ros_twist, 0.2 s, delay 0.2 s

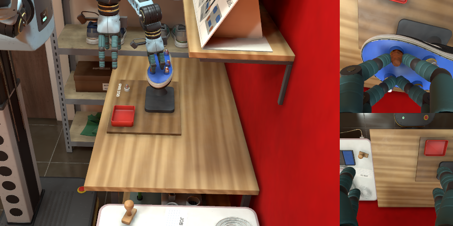R 360 -200 418, 0 0 -100, 0 100 0, 112, tips 19 -66 131, 19 66 131, -19 66 131, -19 -66 131. L 506 74 236, 13 3 -99, -19 98 1, 12, tips 19 14 131, 19 -14 131, -19 -6 128, -19 6 128. Base. Camera 496 -1264 940, 4 82 -57, 100 -2 5

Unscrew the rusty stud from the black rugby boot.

right_twist: {linear: {x: -0.002, y: 0.000, z: 0.001}, angular: {x: 0.00, y: 0.00, z: 0.00}}
right_gripper: {position: 0.112}
right_thumb: {thumb_x: 0.000, thumb_y: 0.000, thumb_z: 0.000}
right_index: {index_x: 0.000, index_y: 0.000, index_z: 0.000}
right_middle: {middle_x: 0.000, middle_y: 0.000, middle_z: 0.000}
right_ring: {ring_x: 0.000, ring_y: 0.000, ring_z: 0.000}
left_twist: {linear: {x: -0.016, y: -0.036, z: 0.006}, angular: {x: 0.01, y: 0.00, z: -2.16}}
left_gripper: {position: 0.024}
left_thumb: {thumb_x: 0.000, thumb_y: 0.019, thumb_z: 0.000}
left_index: {index_x: 0.000, index_y: -0.025, index_z: 0.000}
left_middle: {middle_x: 0.000, middle_y: -0.043, middle_z: 0.006}
left_ring: {ring_x: 0.000, ring_y: 0.039, ring_z: 0.006}
cmd_vel: {linear: {x: 0.000, y: 0.000}, angular: {z: 0.00}}
